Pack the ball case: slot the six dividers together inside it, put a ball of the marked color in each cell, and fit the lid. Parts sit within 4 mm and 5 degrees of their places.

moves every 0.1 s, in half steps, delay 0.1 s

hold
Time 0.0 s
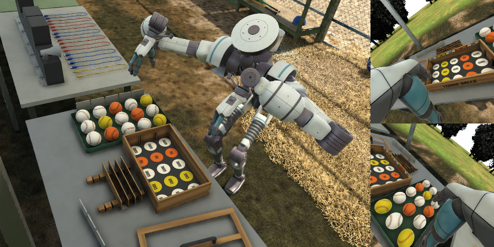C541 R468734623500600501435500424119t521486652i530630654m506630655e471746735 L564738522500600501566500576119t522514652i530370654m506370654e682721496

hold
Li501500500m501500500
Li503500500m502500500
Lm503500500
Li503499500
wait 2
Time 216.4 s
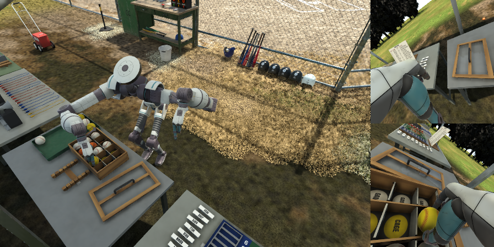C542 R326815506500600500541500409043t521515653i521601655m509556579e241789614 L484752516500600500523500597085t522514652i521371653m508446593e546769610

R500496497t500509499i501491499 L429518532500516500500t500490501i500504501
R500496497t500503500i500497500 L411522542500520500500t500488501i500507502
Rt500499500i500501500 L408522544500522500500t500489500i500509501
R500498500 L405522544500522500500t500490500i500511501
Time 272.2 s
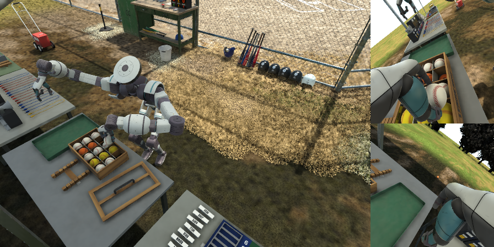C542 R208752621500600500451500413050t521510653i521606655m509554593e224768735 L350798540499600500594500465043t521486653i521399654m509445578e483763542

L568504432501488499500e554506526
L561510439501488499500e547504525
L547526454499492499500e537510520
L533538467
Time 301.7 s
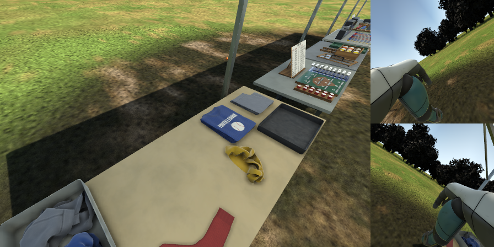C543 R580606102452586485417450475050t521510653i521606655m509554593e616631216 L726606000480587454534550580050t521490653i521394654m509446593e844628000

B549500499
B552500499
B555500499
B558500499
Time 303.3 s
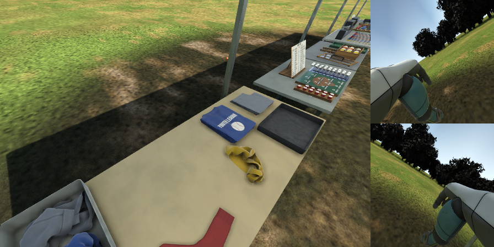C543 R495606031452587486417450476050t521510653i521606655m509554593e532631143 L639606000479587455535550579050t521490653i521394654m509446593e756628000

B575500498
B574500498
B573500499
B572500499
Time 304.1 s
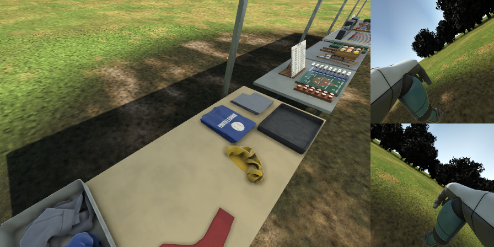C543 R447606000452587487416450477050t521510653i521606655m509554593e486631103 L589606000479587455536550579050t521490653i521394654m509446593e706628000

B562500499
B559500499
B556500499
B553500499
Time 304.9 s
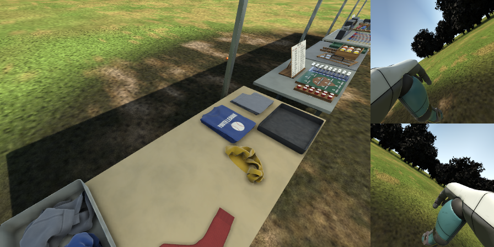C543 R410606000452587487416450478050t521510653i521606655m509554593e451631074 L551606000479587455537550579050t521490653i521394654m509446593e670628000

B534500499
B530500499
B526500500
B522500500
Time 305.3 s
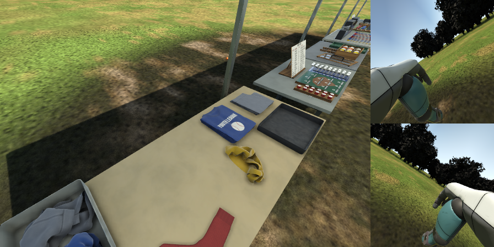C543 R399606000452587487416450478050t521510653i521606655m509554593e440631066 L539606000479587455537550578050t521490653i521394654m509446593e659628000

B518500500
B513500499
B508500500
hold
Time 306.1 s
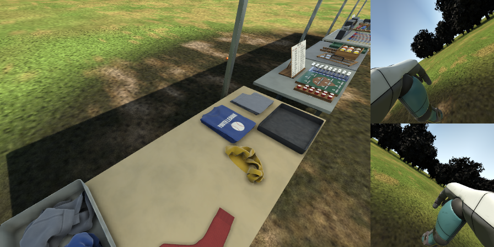C543 R392606000451586487416450479050t521510653i521606655m509554593e435631062 L531606000478587455537550578050t521490653i521394654m509446593e650628000

B526500487
B532501485
B537501482
B542500479
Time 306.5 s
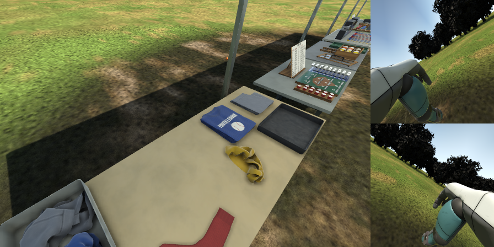C543 R382606000451586489415450482050t521510653i521606655m509554593e429631060 L514606000476587456541550576050t521490653i521394654m509446593e633628000

B547500477
B552500475
B556500472
B560500470
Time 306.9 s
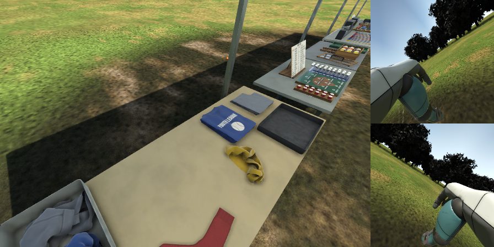C543 R365606000450586493414450488050t521510653i521606655m509554593e419631057 L484606000473587458546550573050t521490653i521394654m509446593e602628000

B563500469
B566500468
B569500466
B571500465
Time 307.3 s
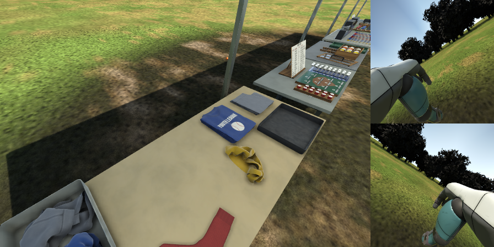C543 R342606000450586498414450496050t521510653i521606655m509554593e407631055 L443606000469587461553550569050t521490653i521394654m509446593e560628000

B572499465
B573499464
B573499464
B573500464
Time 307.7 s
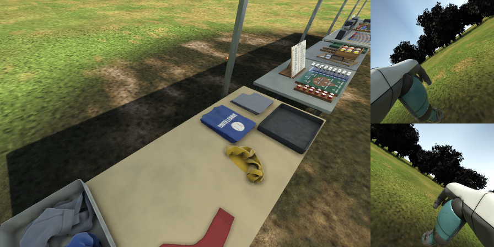C543 R317606000450586503414450506050t521510653i521606655m509554593e392631055 L396606000465587464560550562050t521490653i521394654m509446593e512628000

B573500464
B572500464
B570499465
B568499467
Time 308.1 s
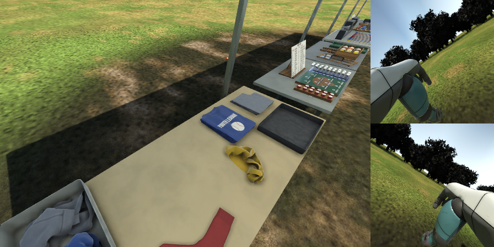C543 R293606000451587509415450515050t521510653i521606655m509554593e378631055 L349607000462587468567550556050t521490653i521394654m509446593e463628000

B565500468
B562500469
B559500471
B555500473
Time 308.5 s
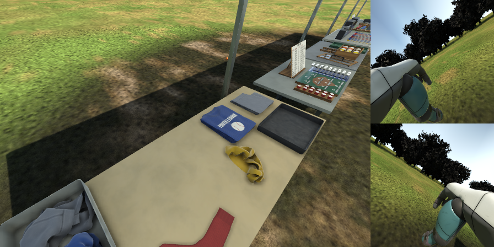C543 R273606000452587514417450523050t521510653i521606655m509554593e366631057 L308607000459587472572550549050t521490653i521394654m509446593e420628000

B550500475
B546500477
B541500480
B536501483
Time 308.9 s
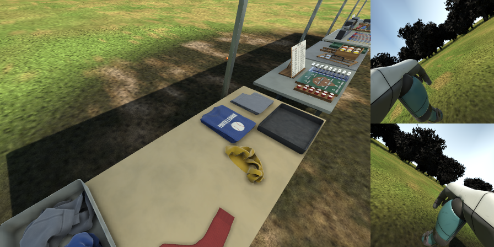C543 R258606000453587517419450530050t521510653i521606655m509554593e357631060 L277606000457587475575550543050t521490653i521394654m509446593e387628000

B530501485
B524500488
B518500491
B512500494
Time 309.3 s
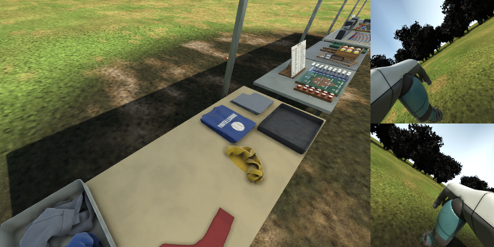C543 R250606000454587519420450533050t521510653i521606655m509554593e353631061 L260607000456587477577550540050t521490653i521394654m509446593e370628000

B506500497
B503500498
B506500497
B512500493
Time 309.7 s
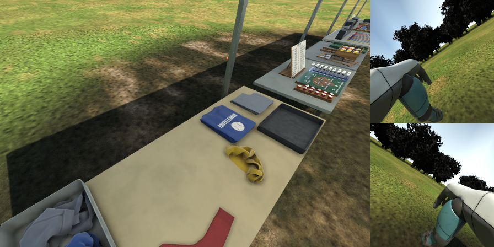C543 R249606000454587520420450534050t521510653i521606655m509554593e352631062 L257606000456587477577550539050t521490653i521394654m509446593e366628000

B519500490
B525500486
B531499483
B537499480
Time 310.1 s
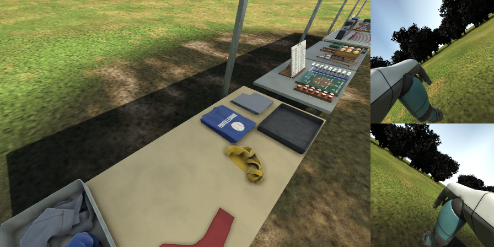C543 R244606003454586521422450536050t521510653i521606655m509554593e348631064 L244606000455587479579550537050t521490653i521394654m509446593e349628000

B542499477
B547499474
B551498472
B555498470
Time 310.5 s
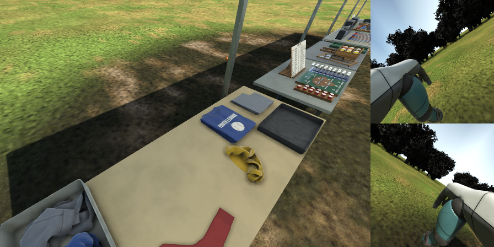C543 R233606015456586524424450542050t521510653i521606655m509554593e341631068 L217606000453587482581550531050t521490653i521394654m509446593e316628000

B559497467
B563497465
B566497464
B568497463
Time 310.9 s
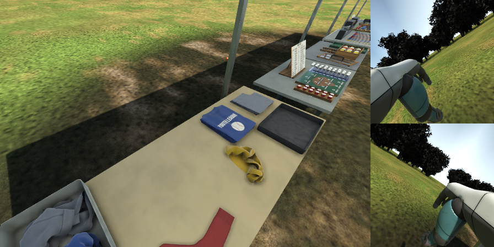C543 R220606033459586529429450549050t521510653i521606655m509554593e333631075 L182606000452587487584550523050t521490653i521394654m509446593e272628000

B570497461
B571497460
B573497460
B573496460
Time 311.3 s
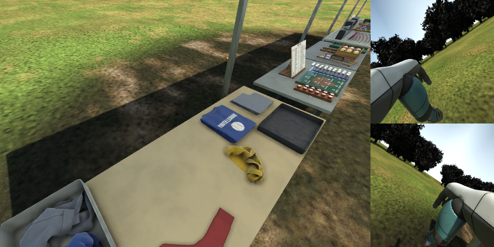C543 R207606056463586533435450558050t521510653i521606655m509554593e324631084 L143606000451587493586550513050t521490653i521394654m509446593e224628000

B573496459
B573497459
B572497460
B570497462
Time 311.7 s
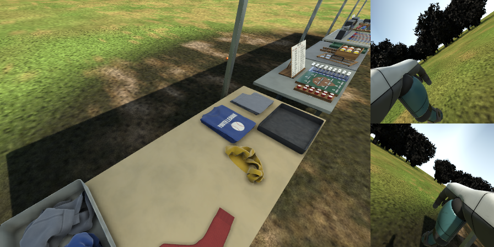C543 R196606081467587538443450565050t521510653i521606655m509554593e316631095 L107606000450587499587550502050t521490653i521394654m509446593e177628000

B567497463
B565497464
B562497465
B558497468
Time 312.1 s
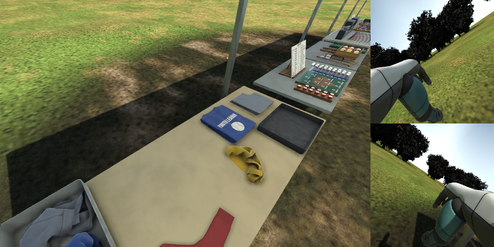C543 R189606105471587541451450571050t521510653i521606655m509554593e310631105 L078606000451587505586550492050t521490653i521394654m509446593e138628000

B554498470
B550499472
B545499475
B540499478
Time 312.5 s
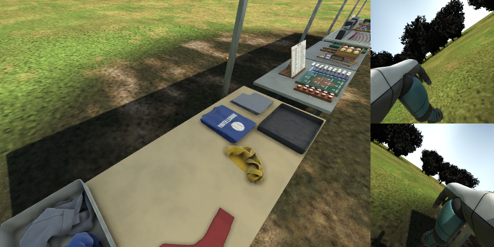C543 R186606124475587543457450575050t521510653i521606655m509554593e306631113 L058607000451587509585550484050t521490653i521394654m509446593e110628000

B535499481
B529499484
B523499487
B517500490
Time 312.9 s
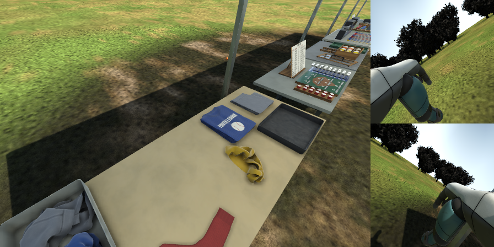C543 R184607137478587545461450578050t521510653i521606655m509554593e305631118 L047607000452587512584550480050t521490653i521394654m509446593e094628000

B511500494
B505500497
hold
hold
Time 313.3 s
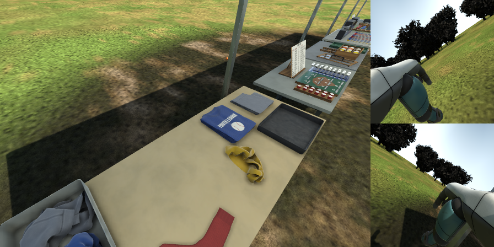C543 R184606140478587545463450578050t521510653i521606655m509554593e304631119 L044607000452587512584550478050t521490653i521394654m509446593e091628000

hold
hold
hold
hold
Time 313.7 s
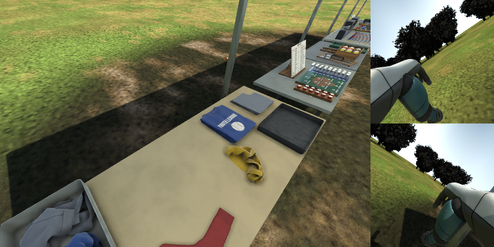C543 R185606140478587545463450578050t521510653i521606655m509554593e304631119 L045606000452587513584550478050t521490653i521394654m509446593e091628000

B503500500
B507501500
B512501500
B517502500
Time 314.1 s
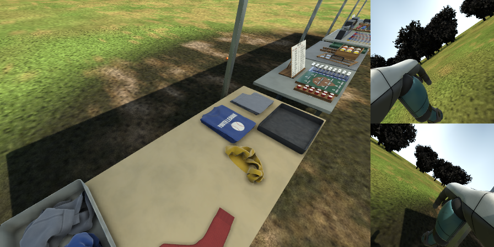C543 R184606141478586545463450578050t521510653i521606655m509554593e302631121 L044606000452587513584550478050t521490653i521394654m509446593e089628000

B521502500
B525503500
B529503499
B534503499
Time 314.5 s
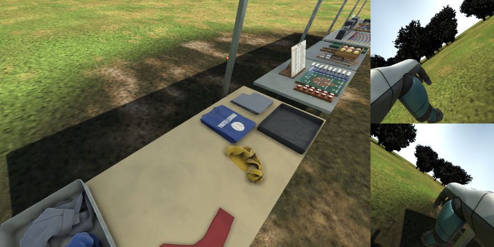C543 R175606146478586545463450578050t521510653i521606655m509554593e293631126 L035606000452587513584550478050t521490653i521394654m509446593e080628000

B538504500
B541504500
B544505499
B548505499
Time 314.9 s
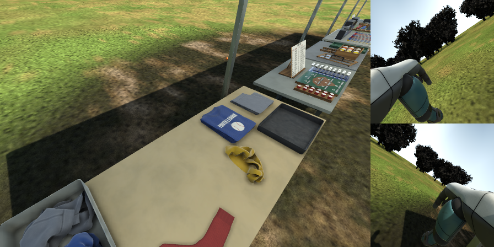C543 R161606156478587545463450578050t521510653i521606655m509554593e279631136 L021606000452587513584550478050t521490653i521394654m509446593e065628000

B551505500
B555505500
B558506499
B560507499
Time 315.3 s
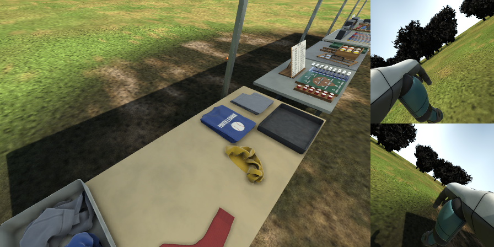C543 R143606169478586545463450578050t521510653i521606655m509554593e259631149 L002606000452587513584550478050t521490653i521394654m509446593e045628000

B563507499
B565507500
B567507500
B569507499
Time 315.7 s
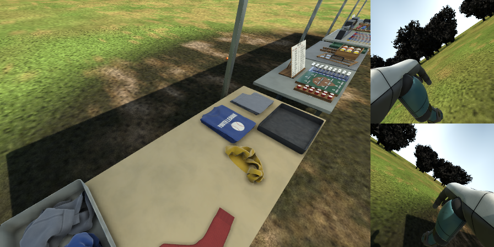C543 R120606184479586545463450578050t521510653i521606655m509554593e236631165 L000606015452587513584550478050t521490653i521394654m509446593e021628000

B571507499
B572507499
B573507499
B574507499
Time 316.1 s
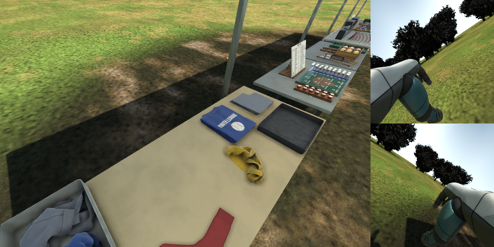C543 R094606202479587545463450578050t521510653i521606655m509554593e210631182 L000606034452587513584550478050t521490653i521394654m509446593e000628000

B575508499
B575508499
B575508499
B575508500
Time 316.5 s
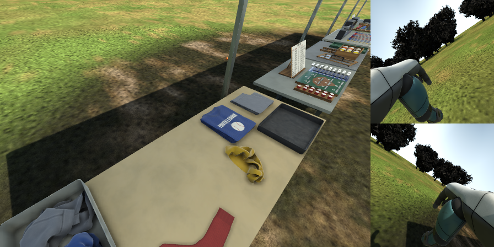C543 R067606220479587545464450578050t521510653i521606655m509554593e183631201 L000606053452587513584550477050t521490653i521394654m509446593e000628000

B574508500
B573507499
B572507499
B571507499
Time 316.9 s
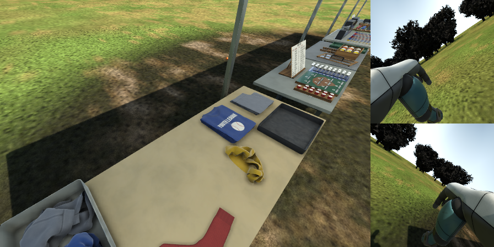C543 R041606239479587546464450579050t521510653i521606655m509554593e157631219 L000606071452587513584550477050t521490653i521394654m509446593e000628000

B570507499
B568507499
B566507500
B564507500
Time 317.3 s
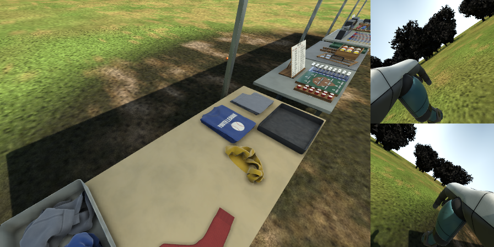C543 R016606256479587545464450579050t521510653i521606655m509554593e133631236 L000607089452587513584550477050t521490653i521394654m509446593e000628000

B562506499
B559506499
B556506499
B552506500
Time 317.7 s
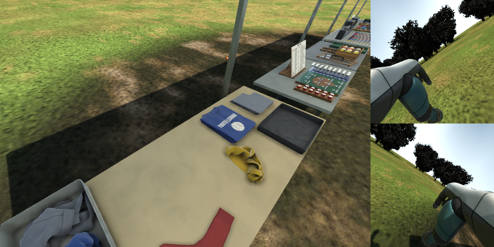C543 R000606271479587545464450579050t521510653i521606655m509554593e111631250 L000607104452587513584550477050t521490653i521394654m509446593e000628000

B549505500
B546504500
B543504499
B539504499
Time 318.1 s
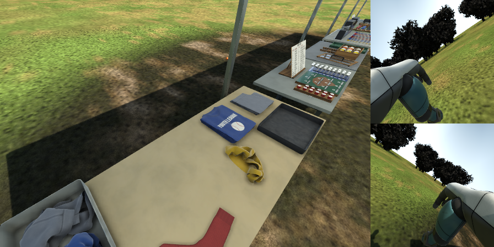C543 R000606283479587546464450579050t521510653i521606655m509554593e095631262 L000606116452587513584550477050t521490653i521394654m509446593e000628003

B534504499
B530503500
B527503500
B523502500
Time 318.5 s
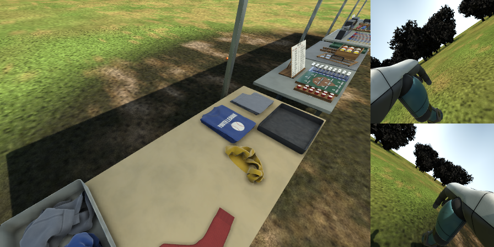C543 R000606292479587546464450579050t521510653i521606655m509554593e083631269 L000607125452587513584550477050t521490653i521394654m509446593e000628011

B518502500
B513502500
B509501500
B505500500
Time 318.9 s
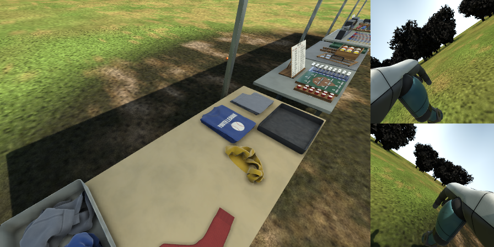C543 R000606296479587546464450579050t521510653i521606655m509554593e078631273 L000607130452587513584550477050t521490653i521394654m509446593e000628015

B503500499
B504500497
B509500495
B514500492
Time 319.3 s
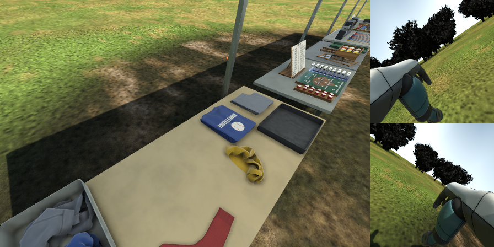C543 R000606297479586546465450579050t521510653i521606655m509554593e078631274 L000606131452587514583550476050t521490653i521394654m509446593e000628017

B520499489
B525499486
B529499483
B533499481
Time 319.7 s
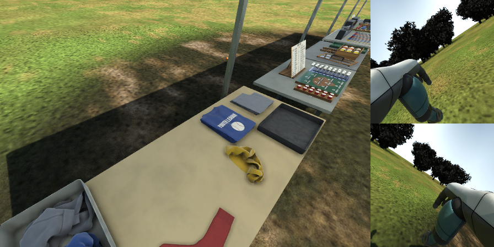C543 R000606305481586547468450580050t521510653i521606655m509554593e077631278 L000606145453587516582550473050t521490653i521394654m509446593e000628030

B538498478
B542498476
B546498473
B549497471
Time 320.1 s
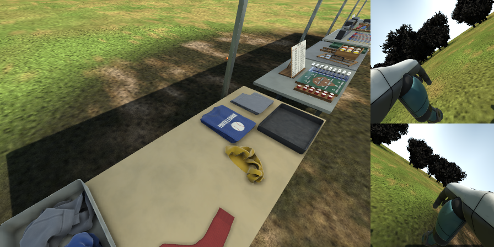C543 R000606320484586548473450582050t521510653i521606655m509554593e076631285 L000606170454587519580550468050t521490653i521394654m509446593e000628055

B553497469
B557497468
B560497466
B562496464
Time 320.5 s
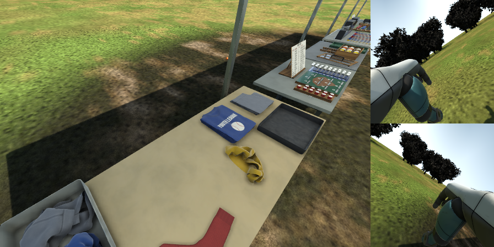C543 R000606340489586549481450584050t521510653i521606655m509554593e076631295 L000606206456587523577550460050t521490653i521394654m509446593e000628090

B565496462
B567496461
B569496460
B571495459
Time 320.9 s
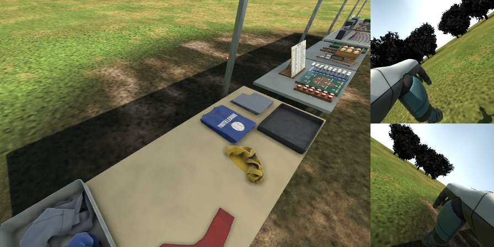C543 R000606364495586550491450586050t521510653i521606655m509554593e076631306 L000606251459587528572550451050t521490653i521394654m509446593e000628135

B573495458
B574495457
B574495457
B574495457
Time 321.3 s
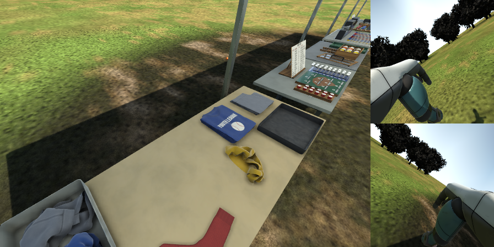C543 R000606390501586550502450586050t521510653i521606655m509554593e079631319 L000606303463587533565550443050t521490653i521394654m509446593e000628187

B574495457
B575495456
B574495457
B573496458
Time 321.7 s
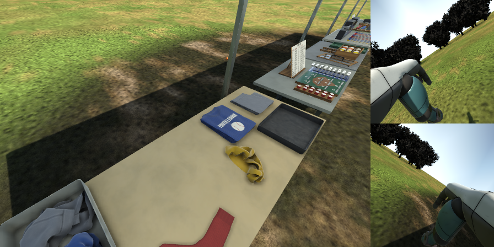C543 R000606414508586550514450585050t521510653i521606655m509554593e083631331 L000606354468587538557550434050t521490653i521394654m509446593e000628241

B572496459
B570496459
B568495460
B566496461
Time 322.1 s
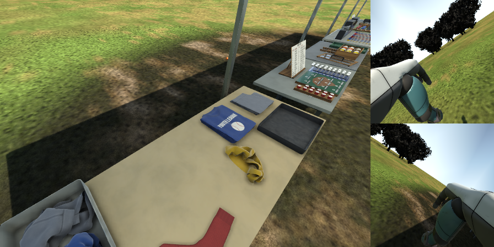C543 R012606436514587548524450583050t521510653i521606655m509554593e088631342 L000607403473587541548550428050t521490653i521394654m509446593e000628293

B564496463
B561496465
B558497467
B555497468
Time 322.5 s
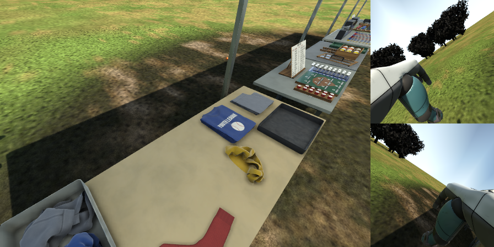C543 R029606453519587546533450580050t521510653i521606655m509554593e094631351 L000607444477587544540550423050t521490653i521394654m509446593e000628339

B551497470
B547498472
B544498475
B540498477
